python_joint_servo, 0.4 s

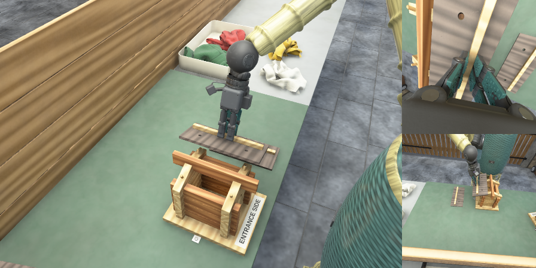R joints 142 39 43 126 -47 -49 44, 563 -83 232, -5 31 -95, 17 -93 -32, 14. Torso joints 613. Base. Camera 231 499 880, 42 -57 -70, -81 -59 -1
arm.servo_j([2.475, 0.680, 0.743, 2.196, -0.818, -0.851, 0.774])
arm.gripper.move(0.014)
torso.move(0.613)
base.move(0.000, 0.000, 0.000)

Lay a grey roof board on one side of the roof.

arm.servo_j([2.467, 0.686, 0.746, 2.224, -0.823, -0.822, 0.792])
arm.gripper.move(0.000)
